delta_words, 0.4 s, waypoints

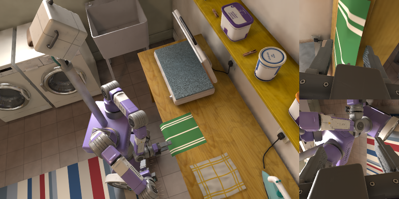R -171 1217 340, -13 73 67, 29 68 -68, 94. L -63 1530 596, 91 21 35, -20 98 -7, 60. Camera 1529, -11 84 54, 99 13 0

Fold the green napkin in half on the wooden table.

R down 1 tipaway 0 L right 0 tipaway 0 close 60
